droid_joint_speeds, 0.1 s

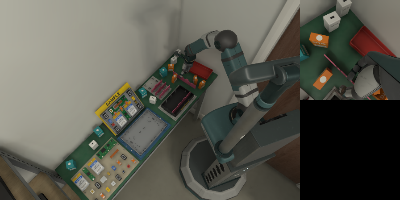R joints -10 45 101 34 67, 538 118 873, -34 50 -79, 42 -67 -61, 4, tips 17 28 124, 19 51 107, 6 43 71. Torso joints 689. Base. Camera -253 566 2134, 47 -12 -87, -32 -95 -5

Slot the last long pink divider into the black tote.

[0.01, 0.13, -0.17, 0.05, 0.04, 0.95, 0.000, 0.000, 0.000, 0.000, 0.000, 0.000, 0.000, 0.000, 0.000, 0.000, 0.000, 0.000, 0.00]
